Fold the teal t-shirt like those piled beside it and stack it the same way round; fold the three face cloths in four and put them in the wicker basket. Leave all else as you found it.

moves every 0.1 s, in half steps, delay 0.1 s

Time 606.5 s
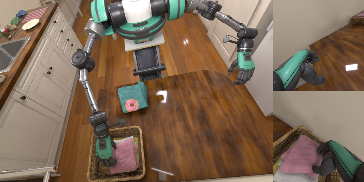C555 R439676274500600494504494400049t514515624i521579626m504579626r487579621l472582609e406613378 L599665361477596483497517598057t515489624i521418625m504417626r487417621l472415609e597634476

R500512500
R500514500
R500514500t501499500
R502514500i501501500
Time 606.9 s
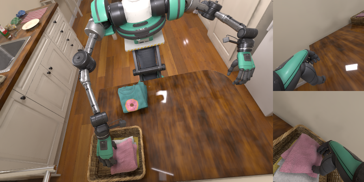C555 R438679274500600494504494400049t515515625i521579625m504579625r487579621l472582609e407614378 L599665361477596483497517598057t515489624i521418625m504417626r487417621l472415609e597634476

R500514500
R500516500t501498500
R500516500
R500498500m500501500
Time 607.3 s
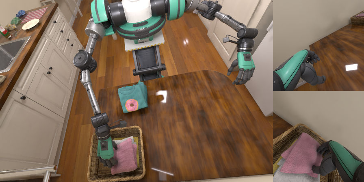C555 R438680273500600494504494400049t515515625i521579625m504579625r487579621l472582609e408615378 L599665361477596483497517598057t515489624i521418625m504417626r487417621l472415609e597634476

hold
hold
hold
Ri500501500
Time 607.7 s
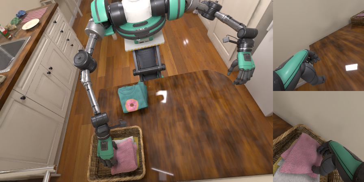C555 R438680273500600494504494400050t515514624i521579625m504579625r487579621l472582609e408615378 L599665361477596483497517598057t515489624i521418625m504417626r487417621l472415609e597634476

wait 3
R500498502
R500490502
R500484500
R500480500
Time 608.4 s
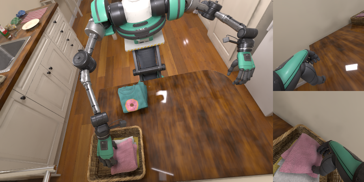C555 R439679274500600494504494400050t515514624i521580625m504580625r487579621l472582609e407614378 L599665361477596483497517598057t515489624i521418625m504417626r487417621l472415609e597634476

R500476502
R500472502
R500468500t499500500i500499500
R498468500502500500500t499501500
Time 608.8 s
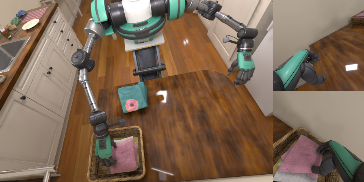C555 R439674274500600494504494400052t516513625i521580625m504580625r487579621l472582609e405613378 L599665361477596483497517598057t515489624i521418625m504417626r487417621l472415609e598634476

R500468502
R500468502
R501466504502500500500
R501468506504500499500
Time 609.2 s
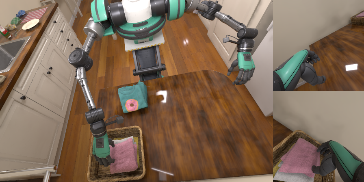C555 R439667274500600495504495400050t515514625i521579625m504580625r487579621l472582609e404610378 L599665361477596483497517598057t515489624i521418625m504417626r487417621l472415609e598634476

R503468507
R504470509504500499500
R504472511
R505474513
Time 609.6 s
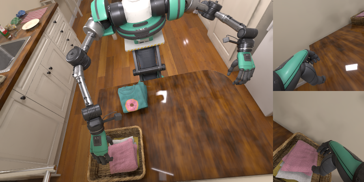C555 R439661275500600497504497400050t515514625i521579625m504580625r487579621l472582609e402607378 L599665361477596483497517598057t515489624i521418625m504417626r487417621l472415609e597634476

R505476513502500502500
R504480511504500501500e494482501
R506484509
R503486507
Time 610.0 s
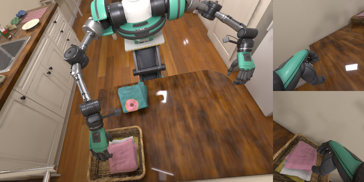C555 R440656278500600499504499400050t515514625i521579625m504580625r487579621l472582609e400605379 L599665361477596483497517598057t515489624i521418625m504417626r487417621l472415609e597634476

R503492506
hold
hold
hold
R500492508t500499500i500501500r500501500l500501500 L498496502i500499500r500499500l500499500
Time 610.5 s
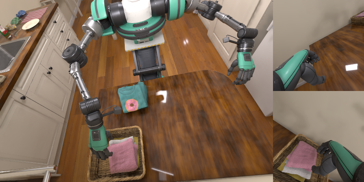C555 R441654279500600500504500400050t515514625i521579625m504580625r487579621l472582609e399604379 L599665361477596483497517598057t515489624i521418625m504417626r487417621l472415609e598634476

R498484519t500498500i500502500m500501500r500502500l500502500 L495494505t500502500i500498500m500498500r500498500l500498500
R495478525 L493490507500500498500
R495478529t500498500i500503500m500503500r500503500l501502500 L494488509t500502500i500497500m500498500r500498500l500498500
R496474531t500498500l501502500 L492488510t500502500m500498500r500498500
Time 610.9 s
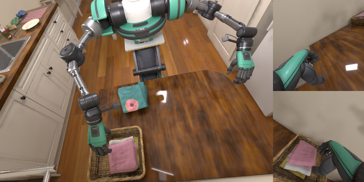C555 R440651283500600500504500400053t515513625i521581625m504581625r487581621l472584609e396603380 L598664362478596482497517598060t515491624i521416625m504415626r487415621l472413609e597634477

R494472534t500498500i500502500m500503500r500503500l500502500 L492488510t500503500i500497500m500497500r500497500l500498500
R493470538t500498500i500502500l500502500 L490486510502500498500l500498500
R494472542t500497500i500502500m500502500r500502500l500502500 L490484512t500503500i500498500m501498500r500497500l501501501
R495472546t500497500i500503500m500503500r500503500l500503500 L490484512500500498500i500498500m501498500l500498500
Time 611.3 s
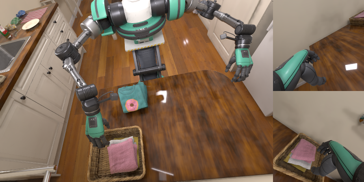C555 R439645290500600500504500400058t515511625i521583625m504584625r487584621l472586609e389601384 L596661364479596483497517599066t515493625i521413625m503413626r487412621l472410609e596634478

R493476550502500500500 L488484512t500503500i500497500m500497500r500497500l500497499
R494478552t500497500i500504500m500503500r500503500l500502499 L489482514500498498500i500497500m500497500
R492482554t500497500r500502500 L487480515t500503500i500497500m500497500r500497500l500496499
R493482556t500495500i500504500m500504500r500504500l500503499e467488529 L487480515500500498500t500503500i500497500m500497500r500497500l500497499
